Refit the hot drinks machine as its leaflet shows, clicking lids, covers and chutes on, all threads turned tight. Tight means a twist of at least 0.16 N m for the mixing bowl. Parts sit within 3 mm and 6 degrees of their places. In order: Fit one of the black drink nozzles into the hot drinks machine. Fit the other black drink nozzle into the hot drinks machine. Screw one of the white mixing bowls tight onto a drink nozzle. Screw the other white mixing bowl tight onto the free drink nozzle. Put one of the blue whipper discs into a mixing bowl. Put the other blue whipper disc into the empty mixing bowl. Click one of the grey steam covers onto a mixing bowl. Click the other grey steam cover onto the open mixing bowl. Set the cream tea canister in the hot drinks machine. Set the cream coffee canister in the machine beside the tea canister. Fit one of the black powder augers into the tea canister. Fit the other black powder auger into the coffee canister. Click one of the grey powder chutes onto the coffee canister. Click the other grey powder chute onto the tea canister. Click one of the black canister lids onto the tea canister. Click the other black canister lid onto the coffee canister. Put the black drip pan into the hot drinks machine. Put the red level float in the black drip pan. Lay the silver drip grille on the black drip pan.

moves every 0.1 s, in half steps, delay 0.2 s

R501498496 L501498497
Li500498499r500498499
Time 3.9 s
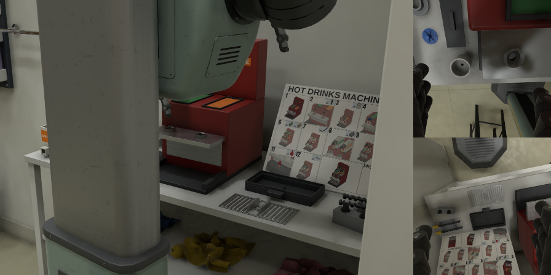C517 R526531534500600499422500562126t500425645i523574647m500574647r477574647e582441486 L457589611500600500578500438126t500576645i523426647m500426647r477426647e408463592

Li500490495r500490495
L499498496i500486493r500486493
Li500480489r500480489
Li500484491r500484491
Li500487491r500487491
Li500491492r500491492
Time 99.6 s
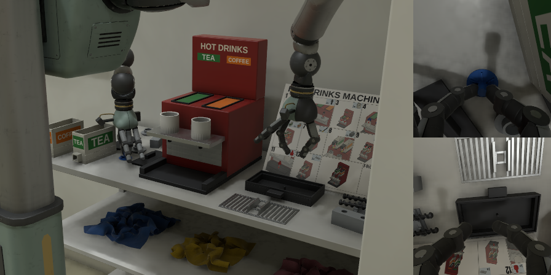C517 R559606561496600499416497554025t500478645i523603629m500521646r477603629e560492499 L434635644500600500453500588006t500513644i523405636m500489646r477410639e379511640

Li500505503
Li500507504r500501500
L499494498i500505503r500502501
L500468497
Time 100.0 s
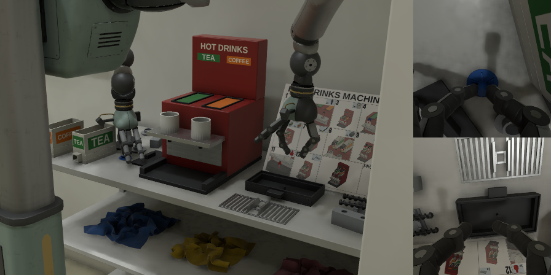C517 R559606561496600499416497554025t500478645i523603629m500521646r477603629e560492499 L434635643500600500453500588006t500513644i523413641m500489646r477411640e379511640

L502438496500502500500i500503501r500505503
L507412490500508500500e492448506
L515396484500514500500e496438505
L522384479501520502500i500503501e501436504
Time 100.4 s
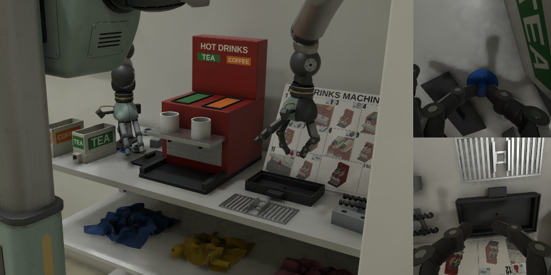C517 R559606561496600499416497554025t500478645i523603629m500521646r477603629e560492499 L434626643500600500455500589006t500513644i523418643m500489646r477414642e377508641

L525378476501522502500e503434500
L524376475498522501500e508434497
L527378472498522501500e509438496
L541398459500522500500e535446493
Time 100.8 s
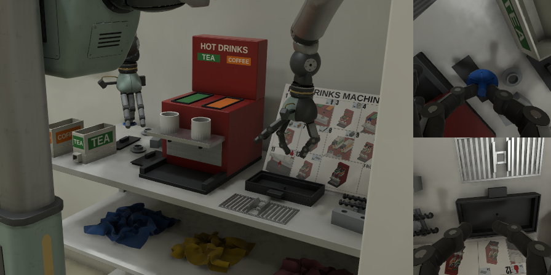C517 R559606561496600499416497554025t500478645i523603629m500521646r477603629e560492499 L440597638500600500470500596006t500513644i523421644m500489646r477417643e375490641

L559422443500524500500e564456492
L579456428500524503500e591474491
L593484417498522501500e610490487
L595498413500522500500e617498479
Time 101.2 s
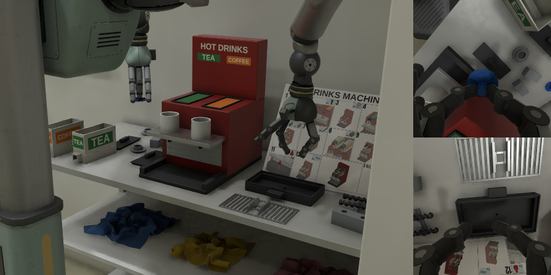C517 R559606561497600499416498554025t500478645i523603629m500521646r477603629e560492500 L450581629500600501486500599006t500513644i523421644m500489646r477417643e381481640

L586502418500520500500e608500474
L560514440500514500500e579510478
L530524467500508500500
L509518488
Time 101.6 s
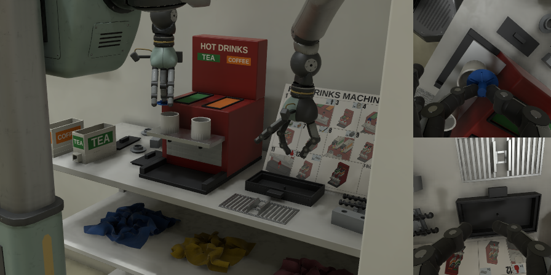C517 R559606561496600499416497554025t500478645i523603629m500521646r477603629e560492500 L470581612499600500501500600006t500513644i523421644m500489646r477417643e405479636

hold
hold
L497498500499500498500
hold
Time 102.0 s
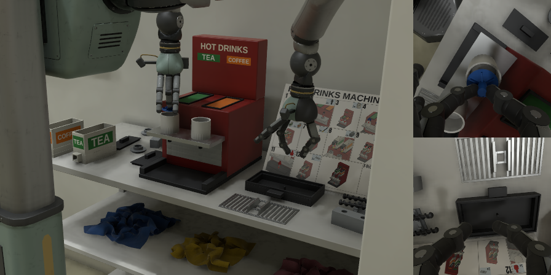C517 R559606561496600499416497554025t500478645i523603629m500521646r477603629e560492499 L473584609499600500503500600006t500513644i523421644m500489646r477417643e411482634

L499500498
L497504500
L497508502500500497500
L497508502
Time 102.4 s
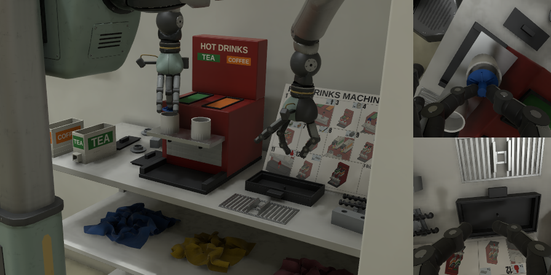C517 R559606561496600499416497554025t500478645i523603629m500521646r477603629e560492499 L473584609500600500503500600006t500513644i523421644m500489646r477417643e411482634

L497510500
L497510500
L497510500
L497510500
